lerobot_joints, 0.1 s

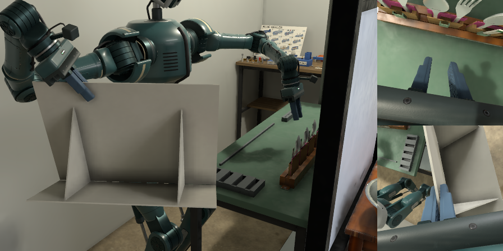R joints 118 108 -76 87 -64 115 -30, 259 -557 392, 37 46 -81, 47 -84 -26, 3. L joints 80 62 -91 109 70 -72 49, 484 287 135, 28 0 -96, -2 -100 0, 28. Torso joints 410. Base. Camera 915 -1136 623, -52 78 -34, 84 55 -1
{"right_j1.pos": 117.5, "right_j2.pos": 107.7, "right_j3.pos": -76.0, "right_j4.pos": 87.1, "right_j5.pos": -63.9, "right_j6.pos": 114.6, "right_j7.pos": -29.9, "right_grip.pos": 3, "left_j1.pos": 80.2, "left_j2.pos": 62.0, "left_j3.pos": -91.1, "left_j4.pos": 109.0, "left_j5.pos": 70.2, "left_j6.pos": -71.6, "left_j7.pos": 48.8, "left_grip.pos": 25, "t1.pos": 410.0, "forward.pos": 0.0, "left.pos": 0.0, "turn_left.pos": 0.0}

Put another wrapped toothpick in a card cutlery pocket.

{"right_j1.pos": 117.6, "right_j2.pos": 107.8, "right_j3.pos": -76.0, "right_j4.pos": 87.0, "right_j5.pos": -63.7, "right_j6.pos": 114.5, "right_j7.pos": -30.0, "right_grip.pos": 0, "left_j1.pos": 78.9, "left_j2.pos": 71.4, "left_j3.pos": -90.2, "left_j4.pos": 111.2, "left_j5.pos": 72.1, "left_j6.pos": -69.3, "left_j7.pos": 41.7, "left_grip.pos": 28, "t1.pos": 410.1, "forward.pos": 0.0, "left.pos": 0.2, "turn_left.pos": 0.0}
